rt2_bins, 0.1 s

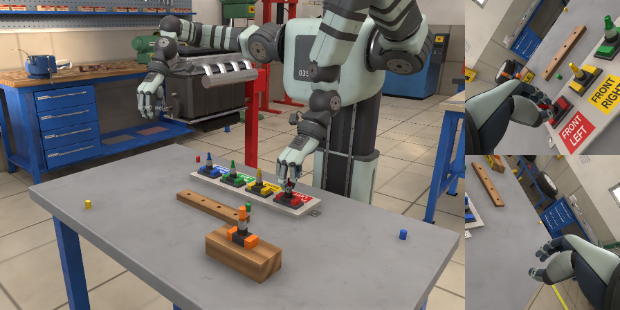R 431 -349 154, 0 1 -100, 97 26 0, 22, tips 12 22 104, 20 56 105, 5 57 105, -8 34 55. L 410 110 58, -1 0 -100, -100 9 1, 7, tips 14 -29 104, 20 -48 105, 5 -49 104, -8 -34 51. Base. Camera 1074 538 411, -70 -63 -34, -67 74 0

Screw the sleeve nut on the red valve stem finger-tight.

0 128 128 128 128 128 128 186 128 128 128 128 128 128 128 128 128 128 128 128 128 127 128 127 128 102 255 128 128 128 128 129 128 128 128 128 128 127 127 128 128 128
